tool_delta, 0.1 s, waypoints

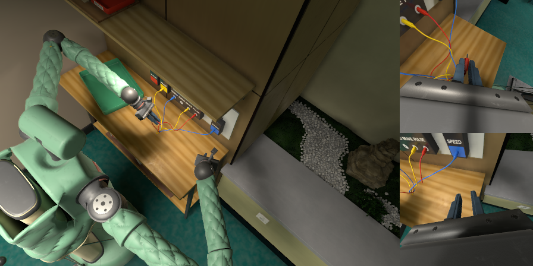R 172 1274 638, 20 68 71, 96 0 -27, 22. L -113 1296 853, 70 64 -32, -41 0 -91, 11. Base. Camera 1501, 8 85 52, 100 -10 0

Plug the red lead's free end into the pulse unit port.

R500501500 L472446460527500477489 B500501500
